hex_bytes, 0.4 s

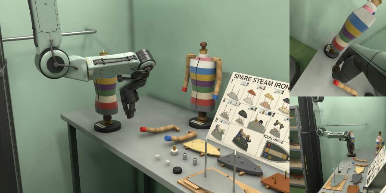R -78 479 1476, 0 100 0, -43 0 90, 14, tips 19 32 149, 21 76 150, 8 54 76, -14 51 67. Base. Camera 598, -1 27 96, 100 2 0

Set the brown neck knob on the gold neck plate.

8008007E6800800800FFF800800800800800800800800800800800800800800800
